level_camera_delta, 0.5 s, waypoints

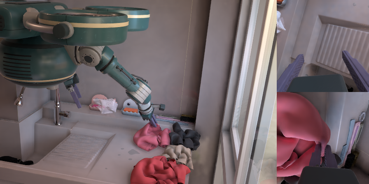R 124 649 1469, 36 77 53, 22 -62 75, 7. L -254 524 1416, 33 91 25, 17 21 -96, 80. Camera 734, 2 31 95, 100 -6 0

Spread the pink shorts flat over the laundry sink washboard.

R500476500500500500493 L501476500
